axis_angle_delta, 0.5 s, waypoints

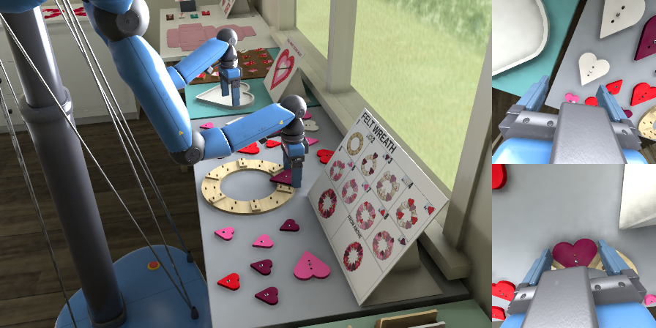R 502 -203 22, 0 0 -100, -26 -97 0, 90. L 501 272 95, 0 0 -100, 0 -100 0, 94. Base. Camera -75 -1221 795, 33 78 -53, 91 -41 -4

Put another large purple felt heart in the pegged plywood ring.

right position: -1.4 2.9 4.2; rotation: 0.02 -0.10 1.00 0.5; gripper: 9.4
left position: 0.0 0.0 0.0
base: 0.0 0.0 0.0
